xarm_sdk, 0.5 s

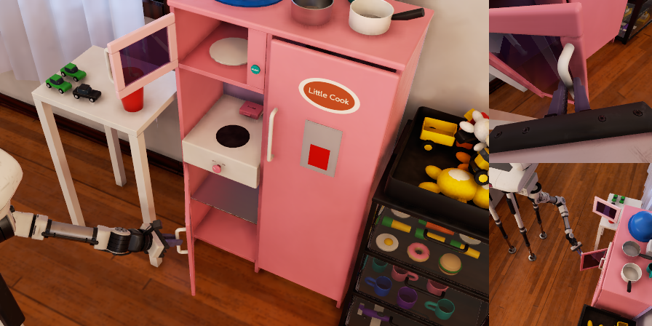R 724 -131 400, 71 -42 -56, -51 -86 -1, 12. Camera -172 -802 1833, 64 31 -70, 45 -89 2
arm.set_servo_cartesian([723.7, -131.3, 399.8, -179.4, -56.3, -31.5])
arm.set_gripper_position(92)

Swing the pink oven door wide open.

arm.set_servo_cartesian([702.0, -26.1, 402.0, -178.7, -55.9, -41.0])
arm.set_gripper_position(0)
